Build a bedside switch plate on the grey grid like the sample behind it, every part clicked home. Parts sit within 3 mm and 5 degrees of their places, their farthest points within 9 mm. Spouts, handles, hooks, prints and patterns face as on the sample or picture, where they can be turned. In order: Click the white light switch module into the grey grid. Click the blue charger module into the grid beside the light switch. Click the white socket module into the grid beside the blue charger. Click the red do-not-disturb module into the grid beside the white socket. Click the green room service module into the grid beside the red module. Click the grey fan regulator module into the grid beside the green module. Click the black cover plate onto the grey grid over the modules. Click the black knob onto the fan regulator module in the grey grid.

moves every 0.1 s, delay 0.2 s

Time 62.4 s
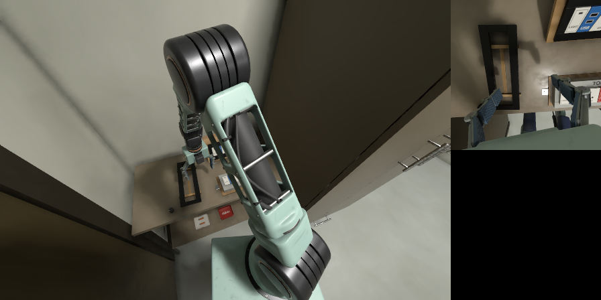C549 R466659357500600500591500541120e491523306

R480517497e485514502
R492513499500501501500
R499507500
hold
R500500500
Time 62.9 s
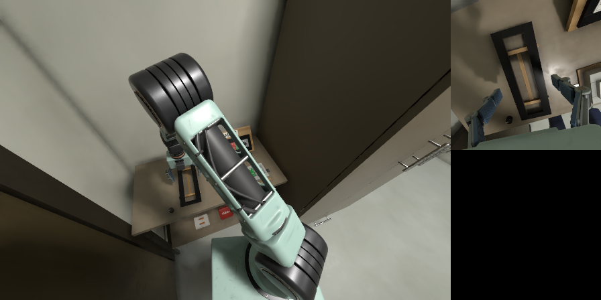C549 R453666355500600500596500526120e484529306

hold
hold
R500503501500500499500
R500506501
R500511501
R501514501
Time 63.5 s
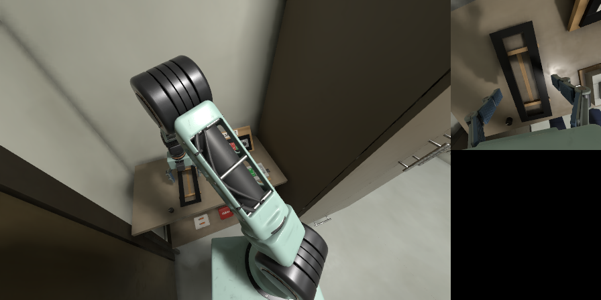C549 R453667355500600500596500526120e483530307

R500514501
R500512500
R500508500
R500505500501500500460
R500503500501500500460
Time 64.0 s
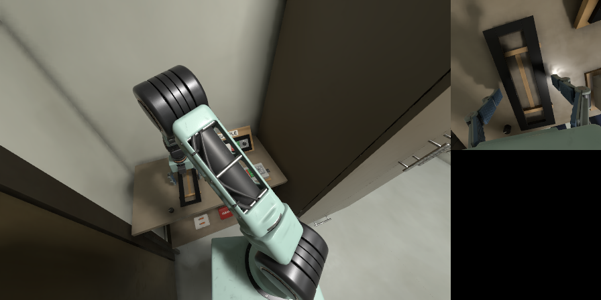C549 R453674355500600500596500526120e481534310

R500501500500500500460
R500500500500500500460
R500500500500500500460
R500500500500500500490
R500501500500500500490
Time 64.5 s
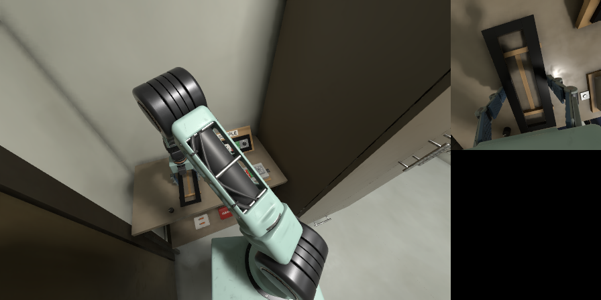C549 R453675355500600500596500526099e481535310

R500501500500500500490
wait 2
R501495500
R503487500
R509476500500498500500
R518470501500495500500
R530474503499485500500
